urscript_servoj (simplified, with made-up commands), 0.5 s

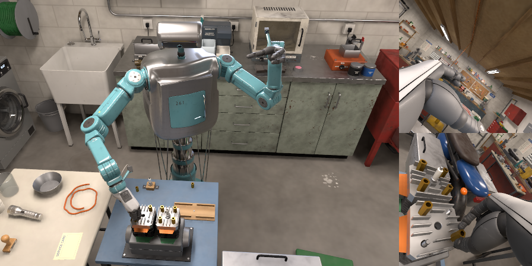R joints 56 53 -49 72 74 -55 -13, 584 -392 985, 0 0 -100, 94 35 0, 7, tips 12 32 125, 20 62 125, 7 45 70. L joints 75 22 -5 108 56 -69 85, 512 152 1552, 27 -96 5, -92 -28 -27, 96, tips 15 12 123, 21 -106 124, 4 -106 125. Torso joints 392. Base. Camera 1383 -418 2015, -73 28 -62, 36 93 0
right: servoj([0.9750, 0.9260, -0.8519, 1.2533, 1.2970, -0.9590, -0.2214])
right: rq_move(237)
right: set_thumb([0.012, 0.032, 0.125])
right: set_index([0.020, 0.062, 0.125])
right: set_middle([0.007, 0.045, 0.070])
left: servoj([1.3068, 0.3833, -0.0786, 1.8766, 0.9716, -1.1980, 1.4919])
left: rq_move(0)
left: set_thumb([0.015, 0.012, 0.123])
left: set_index([0.021, -0.106, 0.124])
left: set_middle([0.004, -0.106, 0.125])
set_torso([0.392])
set_base([0.000, 0.000, 0.0000])

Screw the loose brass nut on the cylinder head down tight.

right: servoj([0.9836, 0.9127, -0.8412, 1.2098, 1.3602, -0.9787, -0.3483])
right: rq_move(230)
right: set_thumb([0.015, 0.030, 0.124])
right: set_index([0.016, 0.065, 0.125])
right: set_middle([0.006, 0.044, 0.074])
set_base([0.000, 0.000, -0.0001])
